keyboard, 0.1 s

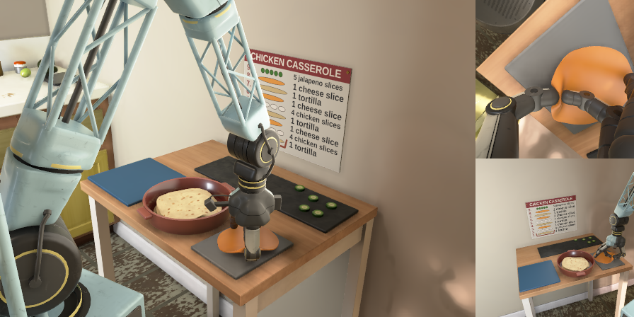R 38 619 871, 0 100 4, -6 -4 100, 2, tips 0 -6 156, 30 113 166, 0 20 158, -30 113 166. Base. Camera 1496, 1 40 92, 100 -2 0

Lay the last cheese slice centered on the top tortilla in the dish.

> a1 r6 w3 x2 index 0 -3 2 ring 0 -3 2
